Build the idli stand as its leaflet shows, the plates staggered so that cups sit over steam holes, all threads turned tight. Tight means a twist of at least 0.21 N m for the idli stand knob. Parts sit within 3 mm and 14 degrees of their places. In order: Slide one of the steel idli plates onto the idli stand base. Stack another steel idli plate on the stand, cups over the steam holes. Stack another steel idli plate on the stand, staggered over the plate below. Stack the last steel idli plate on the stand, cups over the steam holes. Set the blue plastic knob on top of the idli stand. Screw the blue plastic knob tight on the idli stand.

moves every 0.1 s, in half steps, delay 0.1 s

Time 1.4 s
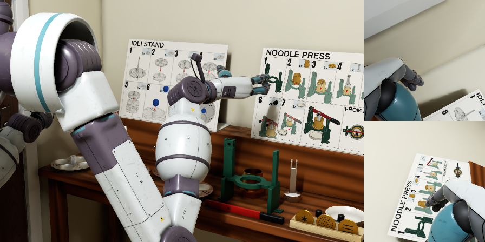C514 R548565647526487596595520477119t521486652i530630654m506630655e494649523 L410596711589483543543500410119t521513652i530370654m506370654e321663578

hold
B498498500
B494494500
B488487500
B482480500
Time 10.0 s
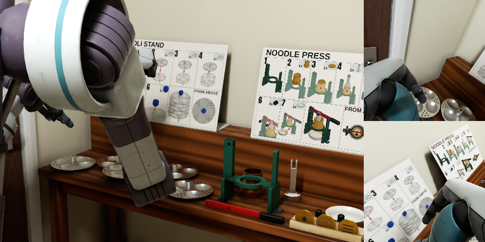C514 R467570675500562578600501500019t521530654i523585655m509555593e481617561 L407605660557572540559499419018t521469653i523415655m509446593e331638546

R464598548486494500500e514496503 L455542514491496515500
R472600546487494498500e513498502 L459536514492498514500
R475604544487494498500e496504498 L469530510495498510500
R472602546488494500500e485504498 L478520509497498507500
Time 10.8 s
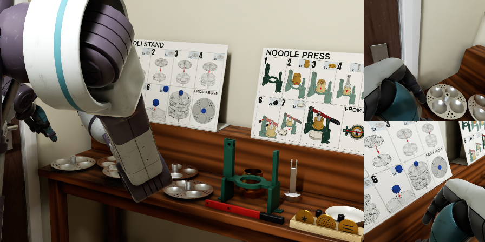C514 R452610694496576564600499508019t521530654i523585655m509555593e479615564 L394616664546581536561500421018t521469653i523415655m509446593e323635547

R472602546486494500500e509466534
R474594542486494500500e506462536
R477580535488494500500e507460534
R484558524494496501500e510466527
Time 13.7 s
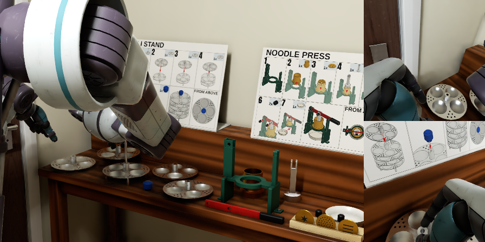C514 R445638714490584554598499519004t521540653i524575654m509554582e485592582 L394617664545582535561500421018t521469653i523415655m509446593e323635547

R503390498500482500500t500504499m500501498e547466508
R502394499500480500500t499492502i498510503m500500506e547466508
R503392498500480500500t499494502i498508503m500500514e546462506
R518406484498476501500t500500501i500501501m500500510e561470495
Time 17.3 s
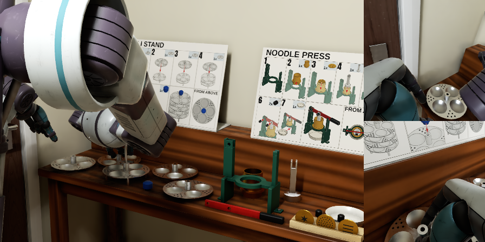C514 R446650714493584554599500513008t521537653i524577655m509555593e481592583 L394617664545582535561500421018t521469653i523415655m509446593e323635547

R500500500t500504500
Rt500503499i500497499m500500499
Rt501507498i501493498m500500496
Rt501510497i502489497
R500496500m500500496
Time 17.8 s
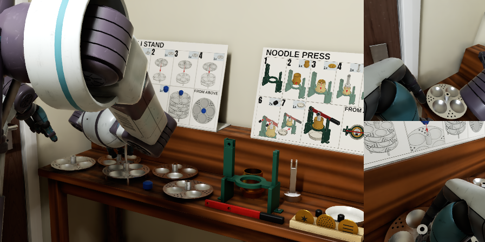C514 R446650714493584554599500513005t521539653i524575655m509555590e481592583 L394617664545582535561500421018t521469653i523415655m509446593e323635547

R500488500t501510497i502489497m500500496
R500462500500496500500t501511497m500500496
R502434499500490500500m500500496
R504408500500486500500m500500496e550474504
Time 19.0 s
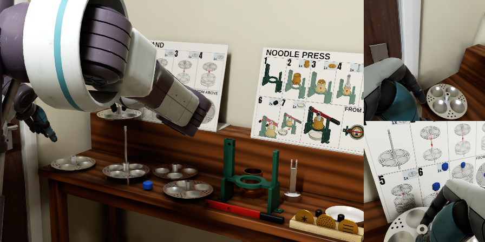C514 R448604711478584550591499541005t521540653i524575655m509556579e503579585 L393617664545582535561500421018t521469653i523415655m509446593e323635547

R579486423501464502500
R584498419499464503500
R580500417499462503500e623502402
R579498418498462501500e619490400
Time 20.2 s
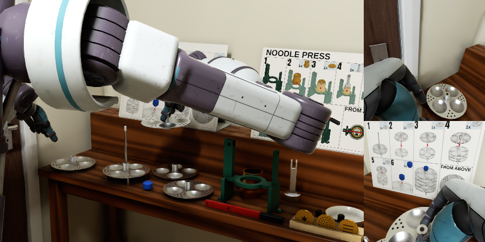C514 R493600663451584523542499591005t521540653i524575655m509556578e565572529 L394617664545582535561500421018t521469653i523415655m509446593e323635547

hold
hold
hold
Rt502509497i501491497
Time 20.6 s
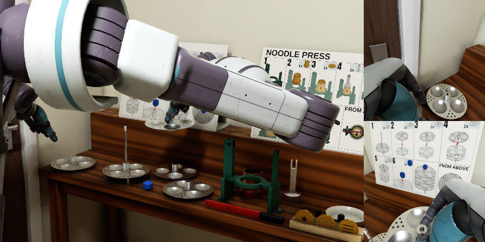C514 R495600661450584521538500593005t522540653i524575655m509556578e569570524 L394617664545582535561500421018t521469653i523415655m509446593e323635547

Rt502507498i501492498
R488500503t502506498i501494498
R467500511t501508498i501493498
R443502521i501492498
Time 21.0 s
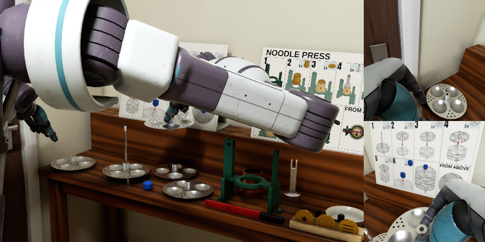C514 R494600661449584521538500592006t522539653i524575655m509556578e568570525 L394616664545582535561500421018t521469653i523415655m509446593e323635547

R422502530t501510497i501490497
R408502534t501511497e457522567
R402500535i501489497e452520570
R405500533e449520569
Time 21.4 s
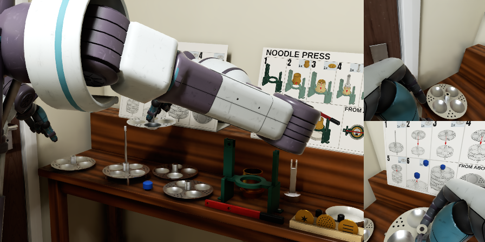C514 R477601667449584520538500593005t522540653i524575655m509556578e561575535 L394617664545582535561500421018t521469653i523415655m509446593e323635547

R410502533e447520566
R424508526
R446512519t501509498i502491497
R473520510t500508498i501492498
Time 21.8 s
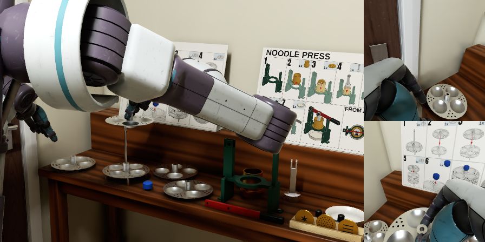C514 R460602673449584520538500593005t522540653i524575655m509556578e551578548 L394617664545582535561500421018t521469653i523415655m509446593e323635547

R490522504
R500518500t501508498i501493498
R501518497t501507498
R499520498t501506498i501494498
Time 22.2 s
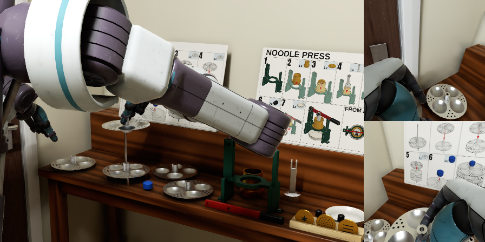C514 R458606674450584521538500592005t522539653i524575655m509556578e548581550 L394617664545582535561500421018t521469653i523415655m509446593e323635547

R500520500t501506499m500500501
R500516500t501507498i501493498
Rt501511497i501490497
hold
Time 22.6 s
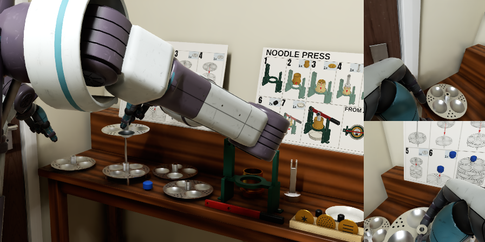C514 R458610674449584521538500593006t522539653i524575655m509556579e548583549 L394617664545582535561500421018t521469653i523415655m509446593e323635547

hold
R500524500500498500500 L505504527
R500548500e496514490 L512512556498502501500
R501568502500498500500e495520489 L517528581498504504500
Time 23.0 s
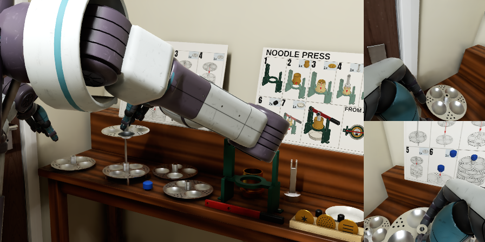C514 R458612674449584520537500593005t522540653i524575655m509556579e547584549 L394617667545582535561500421018t521469653i523415655m509446593e324635548

R502568503 L518540590498504504500
R502570499500498500500 L518552590
R502566499 L516558587498502501500e524490539
R499562498501498502500 L515564580499502503500e520490537
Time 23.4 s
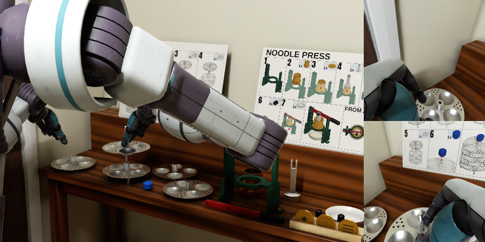C514 R458627674449584519536500593005t522540653i524575655m509556579e546589546 L398626685544584532559499420018t521469653i523415655m509446593e329633559

R500558500t500508498i501492498m500500499 L513566577499502503500e523490533
R499548498t500503499i500497499m500500499 L511560564501502502500e523494526
R501526502t500499500i500501500m500500501 L509544549
R500512500m500500501 L506526525501500502500
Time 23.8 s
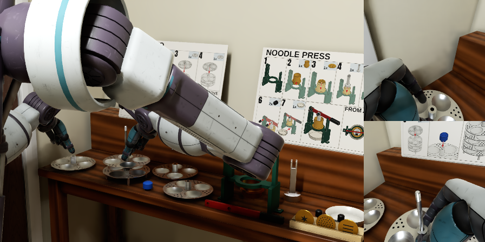C514 R458637674449584519535500594006t521539653i524575655m509556578e544593544 L401638700544585530558500418018t521469653i523415655m509446593e334631566

Rt501499500i500501500
Ri500501500
R505498497t500497500i499503500
R524484490t500494500i499508499m500500502
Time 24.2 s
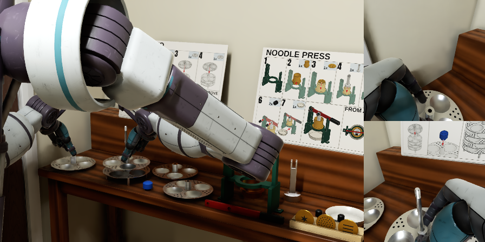C514 R458638674449584519535500594008t522538653i524577655m509556579e543594544 L401640701543585531558500419018t521469653i523415655m509446593e336631567

R549466481t500493500i499509499m500499508
R570458468499508498500t500496500i500506500m500499505e550470459 L500498500
R579468456497518499500m500499509e550478448
R573488450497530499500e535498443
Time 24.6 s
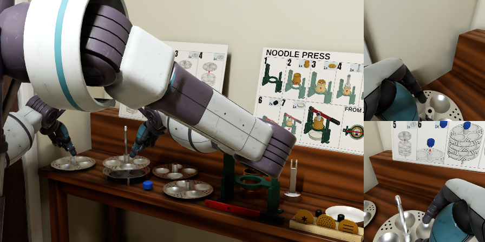C514 R469632669450584521539500592019t522531653i523586655m509555586e550590539 L401640702543585531558500419018t521469653i523415655m509446593e335631567

R562504452497536499500i500499500m500500506e520514445
R552512456498538497500e508520453
R551514457498540497500e504520457
R552516456496540498500e503520460
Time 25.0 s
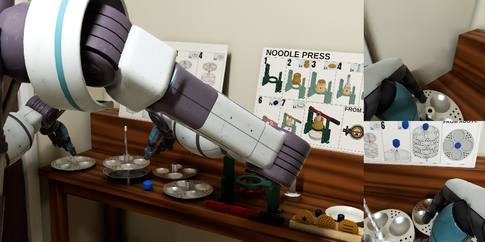C514 R482633660457585532560501580018t522531653i523585655m509554592e555591527 L401640701543585531558500419018t521469653i523415655m509446593e335631567

R552516456496540498500e502520466
R551518454496540498500e500518469
R552514456498540497500e499516472
R552514456496540498500e499514475
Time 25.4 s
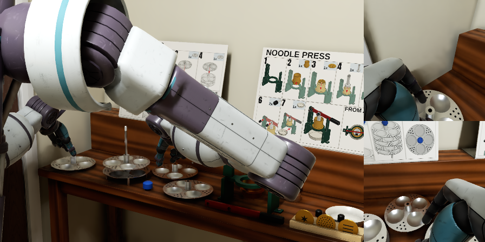C514 R493636651468586541580501560018t522531653i523585655m509554592e556595520 L401640701543585531558500419018t521469653i523415655m509446593e335631567

R551518457496540498500e496516479
R551516457496540498500
R549516458496538498500
R542514465496534498500
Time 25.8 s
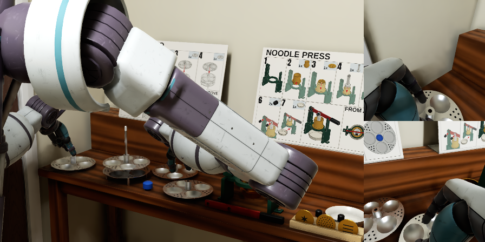C514 R504638642481586547593501536018t522531653i523585655m509554592e556598514 L401640701543585531558500419018t521469653i523415655m509446593e335631567

R532512473498526497500
R518506487498516497500
hold
hold
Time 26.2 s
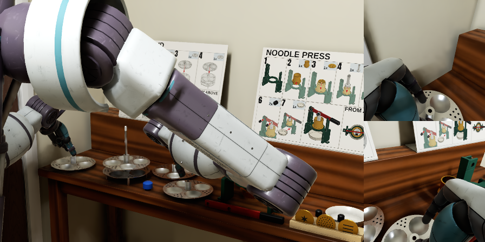C514 R510640638489587548598500521018t522531653i523585655m509554592e555600511 L401640701543585531558500419018t521469653i523415655m509446593e335631567

hold
R500500500
hold
R498510508
R492530521e488508515
